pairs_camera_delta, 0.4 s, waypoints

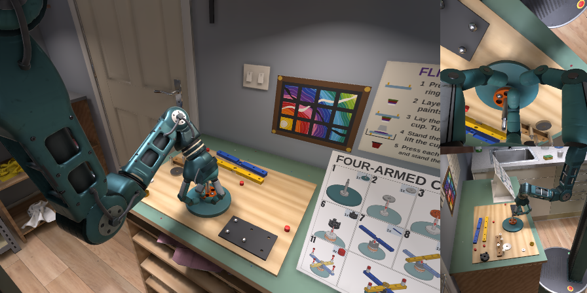R -50 155 665, 1 87 50, -90 -22 39, 19, tips 0 -18 136, 16 9 137, -15 9 136. Base. Camera 547, -1 -87 -50

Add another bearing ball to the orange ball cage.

position x=+111 y=+74 z=-56 rotation rx=-0.5 ry=-17.8 rz=-10.6 grip=+1 thumb thumb_x=+0 thumb_y=+1 thumb_z=+0 index index_x=-1 index_y=+0 index_z=+0 middle middle_x=+0 middle_y=+0 middle_z=+0 | base forward=+0 left=+0 turn_left=+0.0
